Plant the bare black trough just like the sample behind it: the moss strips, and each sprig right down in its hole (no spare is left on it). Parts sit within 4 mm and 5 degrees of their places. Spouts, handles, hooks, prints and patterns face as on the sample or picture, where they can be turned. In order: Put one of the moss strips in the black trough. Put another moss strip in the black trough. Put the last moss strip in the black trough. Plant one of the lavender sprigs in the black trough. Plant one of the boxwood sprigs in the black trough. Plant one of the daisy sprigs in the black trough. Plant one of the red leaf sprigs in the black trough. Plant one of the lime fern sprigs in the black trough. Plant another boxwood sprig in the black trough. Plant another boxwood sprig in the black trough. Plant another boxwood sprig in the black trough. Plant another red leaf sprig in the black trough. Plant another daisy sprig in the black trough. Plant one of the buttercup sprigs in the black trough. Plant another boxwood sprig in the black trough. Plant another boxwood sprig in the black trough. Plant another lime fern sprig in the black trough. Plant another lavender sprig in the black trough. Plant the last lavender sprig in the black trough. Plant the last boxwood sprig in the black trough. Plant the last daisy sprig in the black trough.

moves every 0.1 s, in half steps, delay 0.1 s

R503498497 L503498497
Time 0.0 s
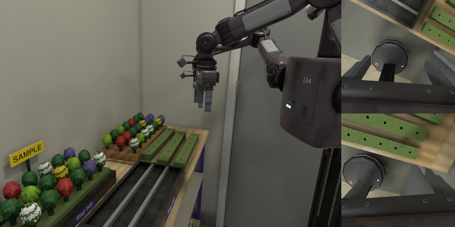C516 R537576563500600500492500600110e609487564 L528552459500600500492500600110e591463404

R503494497 L503496497
R504484499e494488499 L501486498e497490505
R502472500e494474501 L501472498e495476505
R501460498e494462499 L503460497e495464503
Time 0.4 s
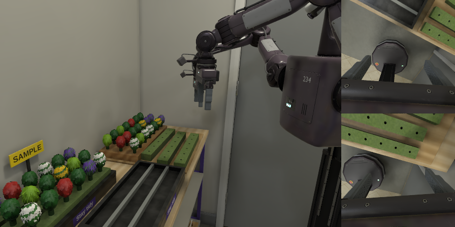C516 R537575563500600500492500600110e610485564 L528551459500600500492500600110e591462404

R503452497e496458499 L504452499e499460502
R503446497e497454497 L503446497e501458504
R504452499e496456499 L503452497e499460504
R502454500e496458499 L501456498e497462505
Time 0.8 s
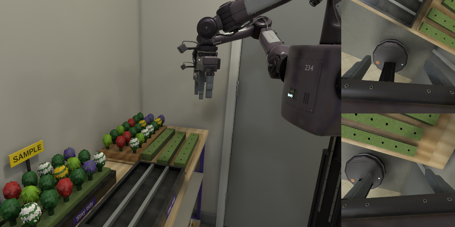C516 R537563563500600500492500600110e610476564 L528539459500600500492500600110e591453404

R501458498e494462499 L502462500e495464505
R501460498e494462501 L502462500e495464505
R503460497e494460501 L503460497e495462503
R504456499e496458499 L503456497e497460503
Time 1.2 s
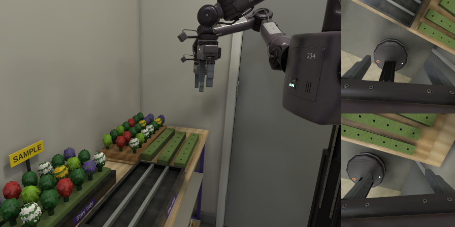C516 R537554563500600500492500600110e610467564 L528530459500600500492500600110e591444404

R504458499e496460499 L503458497e497462505
R503458497e494462499 L503458497e497464505
R503460497e494462499 L501462498e495464505
R501458498e494460499 L501458498e495462505
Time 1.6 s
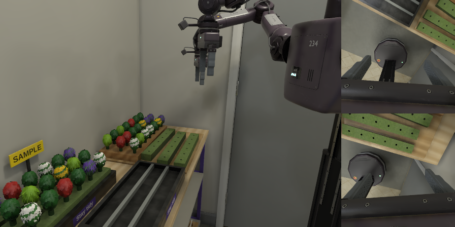C516 R537545563500600500492500600110e610458564 L528521459500600500492500600110e591435404

R501462498e494462501 L503462497e495462503
R503470497e493466504 L503470497e491464504
R504484499e492480502 L503484497e491480506
R504494499
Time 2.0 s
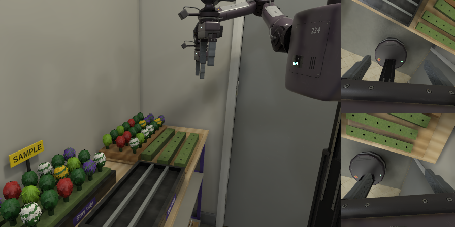C516 R537539563500600500492500600110e610449564 L528514459500600500492500600110e591426404

hold
hold
hold
hold
R503496497500500500460 L514504474500490500500
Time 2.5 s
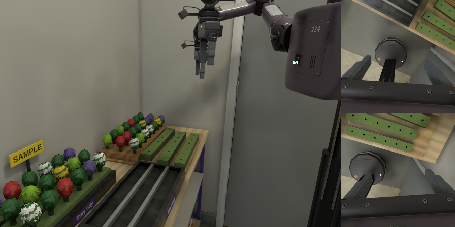C516 R537538563500600500492500600110e610449565 L528514459500600500492500600110e591426404

R503498497500500500460 L524510447500480500500
R503498495500500500460 L531516425500478502500
R503496495 L536518411500476502500
R503496497500500502460 L539520406500476500500e506498420
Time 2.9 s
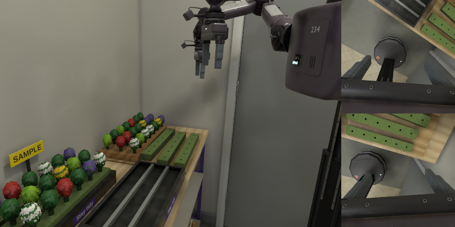C516 R537538563500600500492500600110e609449565 L531516452500600500482500598110e593423395

R504498499500500502466 L539520406500478498500e492510405
L538520409500478498500e488520400
L538522409500476500500e492530397
L537522407500476500500e496540396
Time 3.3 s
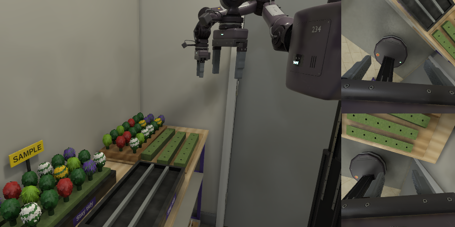C516 R537538563500600500492500600056e610449565 L540521429500600500463500593110e593425374

L539520406498478500500e500548397
L539520406498478500500e505554402
L540520408500478500500e517558408
L540520408500476498500e529558417
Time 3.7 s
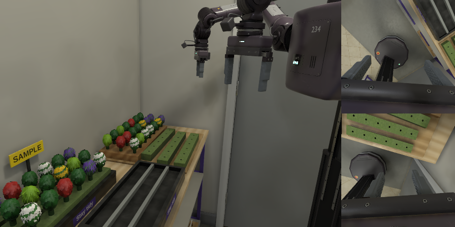C516 R537538563500600500492500600056e610449565 L548526409499600500447499585110e595435350

L539520406498476499500
L537520407498478500500
L535520414500478500500
L530516429500476500500
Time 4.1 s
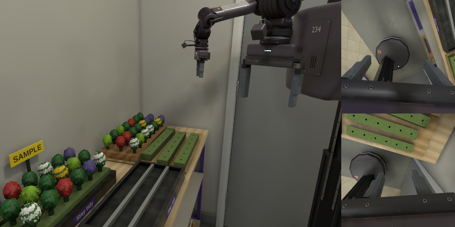C516 R537538563500600500492500600056e610449565 L556531389500600500433500574110e605448332

L522510447498478500500
L511504471498486499500
hold
hold
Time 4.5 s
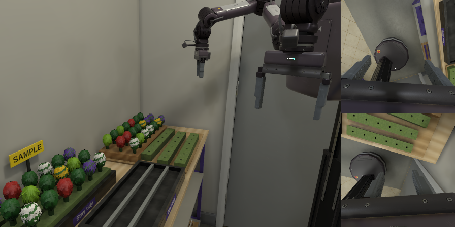C516 R537538562500600500492500600056e610449565 L561534377500600500423500564110e613457325

hold
hold
hold
R505496497
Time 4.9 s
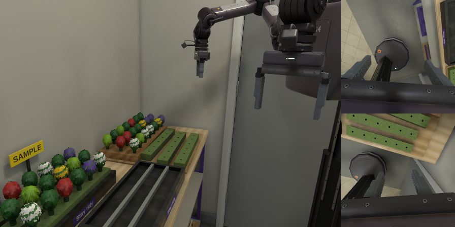C516 R537538563500600500492500600056e610449565 L561534377500600500423501563110e612456325

R505496497 L505498497
R505496497
hold
hold
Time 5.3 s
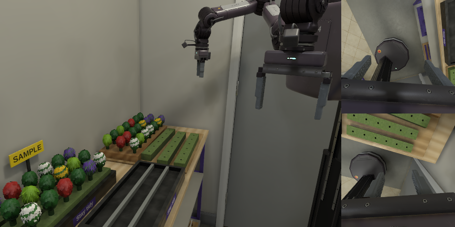C516 R537538562500600500492500600056e610449565 L561534377500600500423500563110e613457325

hold
B503499501
B510497505
B520495511
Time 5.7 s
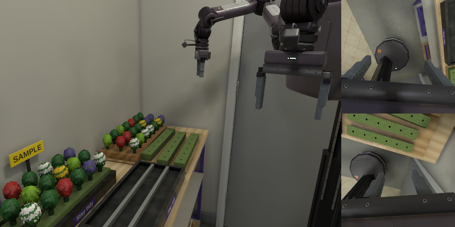C516 R537537562500600500492500600056e610449565 L561533377500600500422500563110e613457325

B530492516
B538490520
B544489523
B548489524
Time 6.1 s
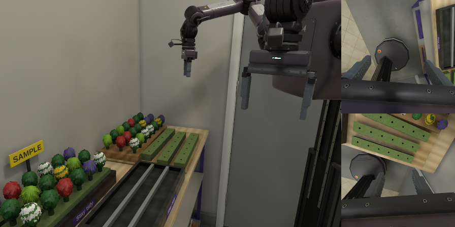C516 R516538559500600500486500599056e592449565 L550534375500600500419500559110e606457326

B549488525
B547488525
B543489523
B538491520
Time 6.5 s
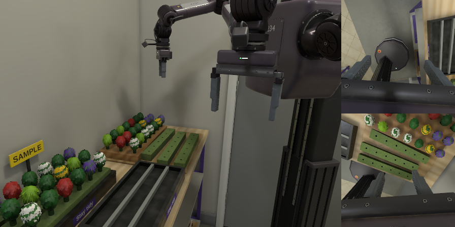C516 R485538553500600500479500598056e562449565 L533534372501600500415501553110e594457327

B532493516
B523494512
B513496507
hold
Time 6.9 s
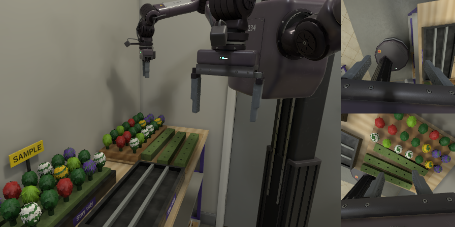C516 R468538547500600500474500597056e541449563 L524534369501600500413501549110e586457327

L510498501500500502500
hold
hold
hold
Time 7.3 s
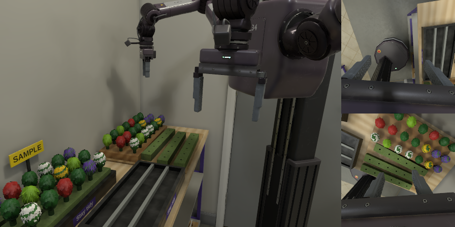C516 R469537548499600500474500597056e540449563 L526533369500600500413500549110e585457326

hold
hold
hold
hold
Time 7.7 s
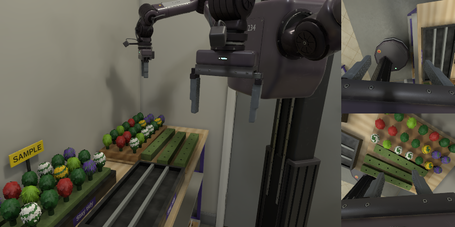C516 R467538547500600500474500597056e539449563 L524534369500600500413500549110e585457327

hold
E495502
E476509
E452517
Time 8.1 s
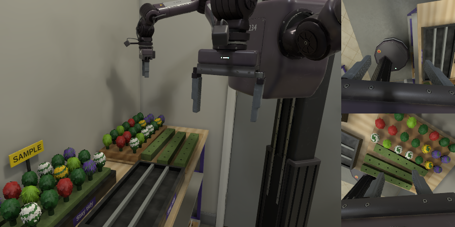C516 R468538547500600500474500597056e540449563 L525534369500600500413500549110e585457327

E437523
E443520
hold
hold
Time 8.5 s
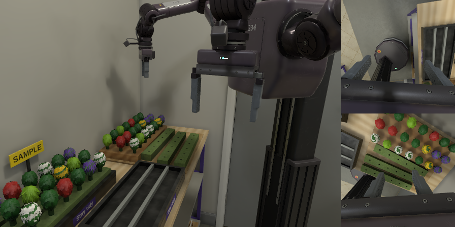C516 R468538547500600500474500597056e540449563 L525534369500600500413500549110e585457327

hold
hold
hold
hold
hold
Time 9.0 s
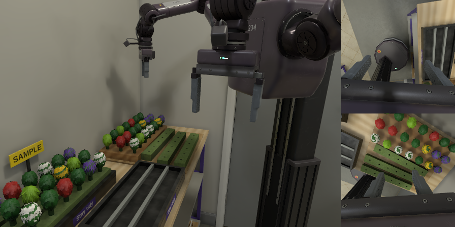C516 R468538547500600500474500597056e539449563 L525534369500600500413500549110e585457327

hold
R505504502500498500500
R507512508500494500500
R511520513500490500500
R517530517501488502500
R522540520501484502500e508506506
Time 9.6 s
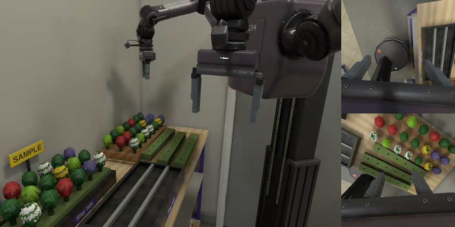C516 R469540549500600500470500595056e540450563 L525534369500600500413500549110e585457327

R527548522500480500500
R531554523500476500500
R535562521501474502500
R543568519499472503500
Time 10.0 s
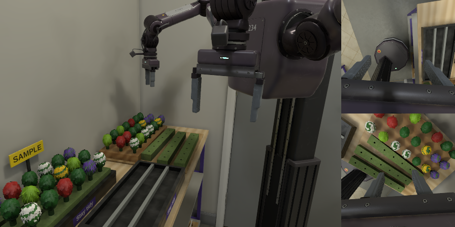C516 R474551554500600500456500590056e543452565 L525534369500600500413500549110e585457327

R550574514496470501500e516520516
R555576506496468501500e517526517
R559576498497466503500e516526516
R561576491495468504500e518524515
